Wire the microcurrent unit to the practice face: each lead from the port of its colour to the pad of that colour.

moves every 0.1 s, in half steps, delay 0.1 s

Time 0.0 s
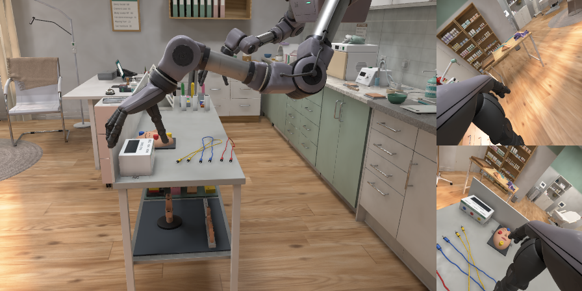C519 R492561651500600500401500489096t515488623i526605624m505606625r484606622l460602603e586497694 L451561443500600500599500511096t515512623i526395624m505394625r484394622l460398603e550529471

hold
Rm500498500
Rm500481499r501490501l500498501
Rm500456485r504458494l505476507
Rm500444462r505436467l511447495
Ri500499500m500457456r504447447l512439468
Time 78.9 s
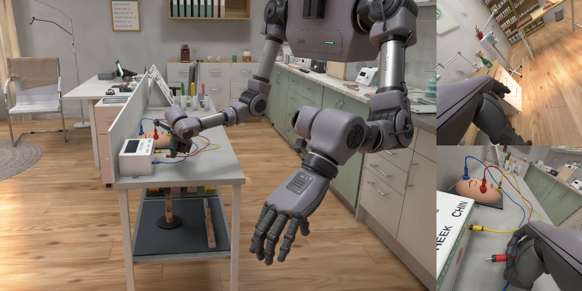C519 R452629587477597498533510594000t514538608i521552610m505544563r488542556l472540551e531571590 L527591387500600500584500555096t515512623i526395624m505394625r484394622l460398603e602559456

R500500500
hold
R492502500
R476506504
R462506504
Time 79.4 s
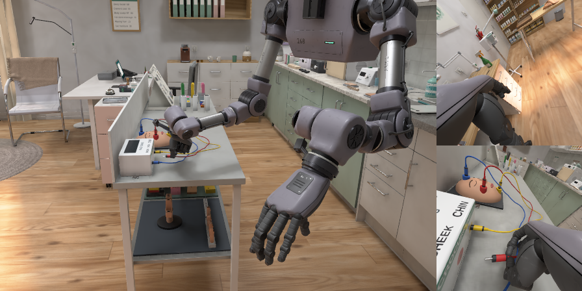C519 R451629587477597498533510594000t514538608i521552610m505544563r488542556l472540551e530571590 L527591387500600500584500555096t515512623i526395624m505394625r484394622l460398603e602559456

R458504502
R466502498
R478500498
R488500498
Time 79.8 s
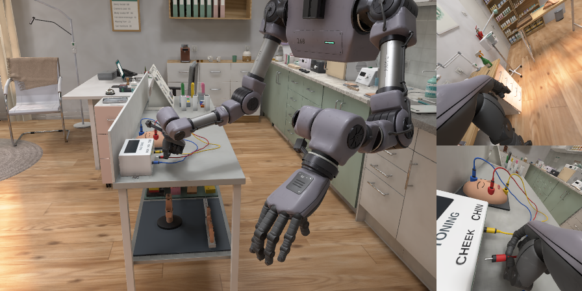C519 R444630587477597498533510594000t514538608i521552610m505544563r488542556l472540551e523568588 L527591387500600500584500555096t515512623i526395624m505394625r484394622l460398603e602559456

R494500500
R492500500
R492500500
R494500500
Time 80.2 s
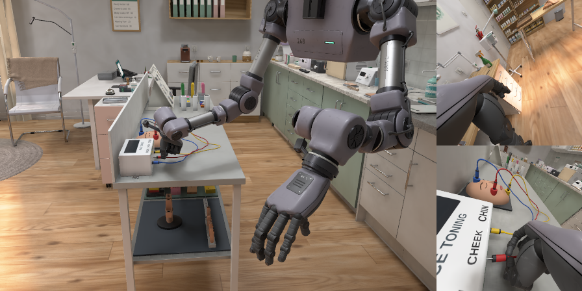C519 R442630587477597498533510594000t514538608i521552610m505544563r488542556l472540551e521567588 L527591387500600500584500555096t515512623i526395624m505394625r484394622l460398603e602559456

hold
hold
hold
R494496496502490500500t504513493i499486491l500500501
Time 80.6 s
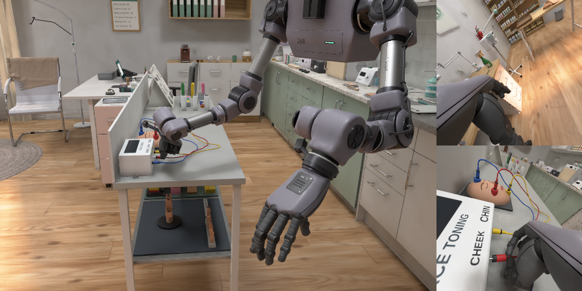C519 R441630587477597498533510594000t513539608i521552610m505544563r488542556l472540551e520567587 L527591387500600500584500555096t515512623i526395624m505394625r484394622l460398603e602559456

R492494492504480500500t505516491i499484488m500501500
R490494488506474498500t505516491i499483488
R490494488506476498500t505516491i499482487r500501500
R486494488502484500500l500500499
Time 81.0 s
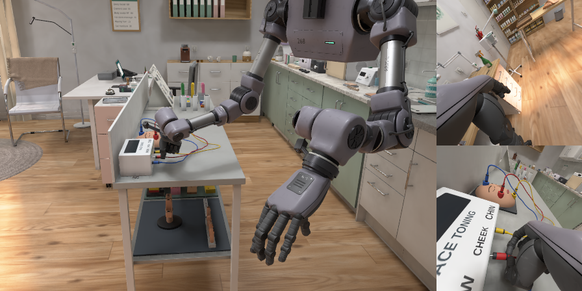C519 R441630586479598498520507598000t514540607i521553611m505545563r488542556l472540551e522567587 L527591387500600500584500555096t515512623i526395624m505394625r484394622l460398603e602559456

R484492492500492502500
R478492492
R472490490498498504500
R470488488498498506500
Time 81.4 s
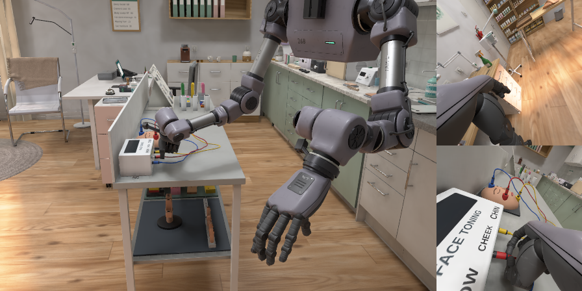C519 R440629586479598498516506599000t514540607i521553611m505545563r488543556l472540551e522567587 L527591387500600500584500555096t515512623i526395624m505394625r484394622l460398603e602559456

R468488488
R468488488
R468490490
R476492492
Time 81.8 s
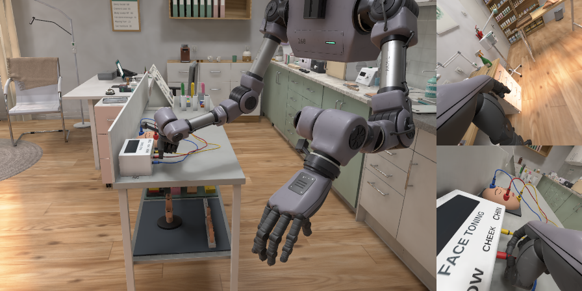C519 R439629586478597498516506599000t513540607i521554611m505545563r488543556l472540550e521567586 L528591387500600500584500555096t515512623i526395624m505394625r484394622l460398603e602559456

R478494492500498500500
R486496494
R494498496500498498500
R496500496
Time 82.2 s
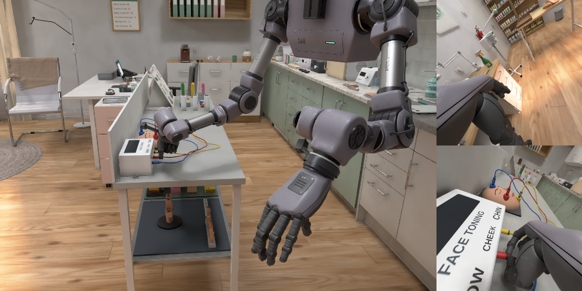C519 R439629586478598498516506599000t514540607i521553611m505545563r488543556l472540550e520567586 L527591387500600500584500555096t515512623i526395624m505394625r484394622l460398603e602559456

hold
hold
R498500498500500500500
hold
hold
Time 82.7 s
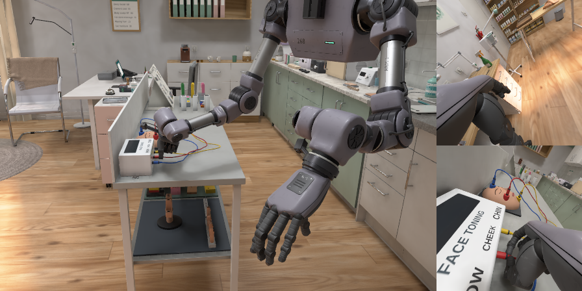C519 R439629586479598498516505599000t514540607i521553611m505545563r488543556l472540550e521567586 L527591387500600500584500555096t515512623i526395624m505394625r484394622l460398603e602559456

hold
R498500500500500500500
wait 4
Rt504513493i499484488m500499501r500499501l500500501
Rt503504497i500495494m500499505r500498504l500499504
Rt502493501i501506498m500500506r500499507
Rt501490502i501510499m500498508r500498509l501497506
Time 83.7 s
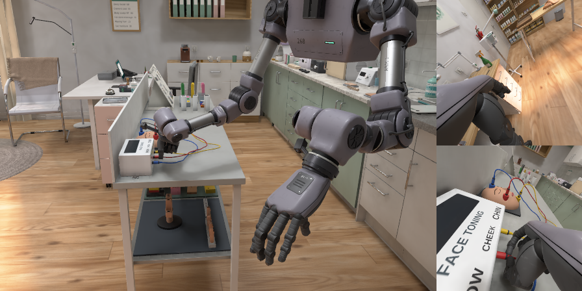C519 R439629586479598498517505598000t515539607i521554610m505544566r488542558l472539553e521567586 L527591387500600500584500555096t515512623i526395624m505394625r484394622l460398603e602559456

Rt501490502i501510500m500499507l500498506
R500500500t500492501
Rt500498500i500502500
Ri500499500
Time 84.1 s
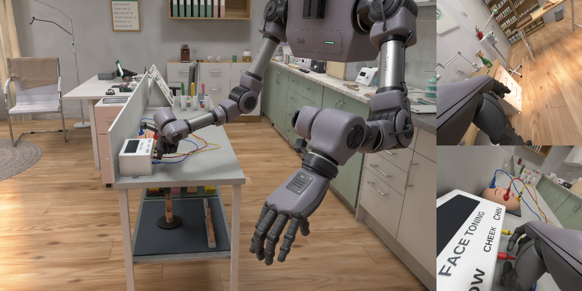C519 R438629586478598498516505599010t516528609i522564610m505543574r489540566l473537559e521567586 L527591387500600500584500555096t515512623i526395624m505394625r484394622l460398603e602559456

R502492498t500502500
R502478496498498500500
R510462494
R524448492498496502500
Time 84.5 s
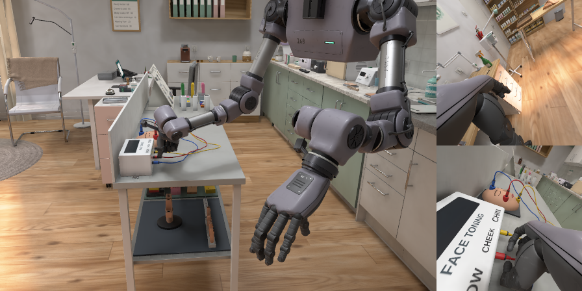C519 R439626585478598497516506599008t516530609i522563610m505543574r489540566l473537559e522567587 L527591387500600500584500555096t515512623i526395624m505394625r484394622l460398603e602559456

R548434492496496506500
R572426493494494510500
R584426497494494510500
R580438499496494508500
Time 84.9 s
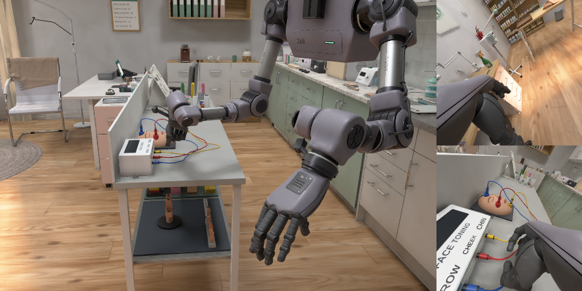C519 R450612583473596493512510599008t516530609i522563610m505543574r489540566l473537559e532571590 L527591387500600500584500555096t515512623i526395624m505394625r484394622l460398603e602559456

R560452501498496506500
R542466500498498504500
R524480500
hold
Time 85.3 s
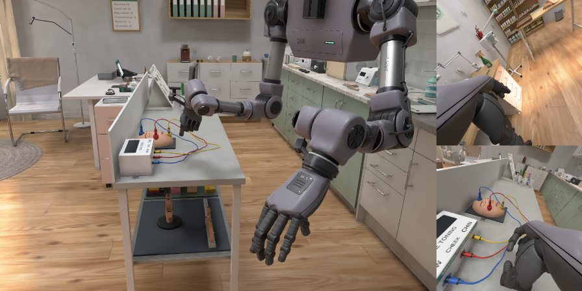C519 R461603583470595491509512599008t516530609i522563610m505543574r489540566l473537559e546574591 L527591387500600500584500555096t515512623i526395624m505394625r484394622l460398603e602559456

hold
hold
hold
hold
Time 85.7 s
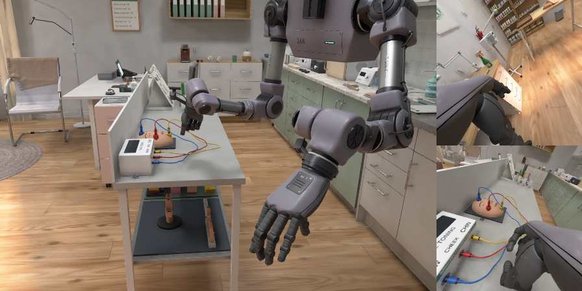C519 R462603583470595491509512599008t516530609i522563610m505543574r489540566l473537559e547574591 L527591387500600500584500555096t515512623i526395624m505394625r484394622l460398603e602559456

hold
hold
hold
hold
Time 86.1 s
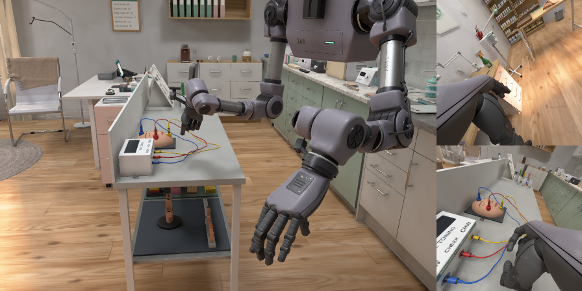C519 R462603583470595491509512599008t516530609i522563610m505543574r489540566l473537559e547574591 L527591387500600500584500555096t515512623i526395624m505394625r484394622l460398603e602559456

done
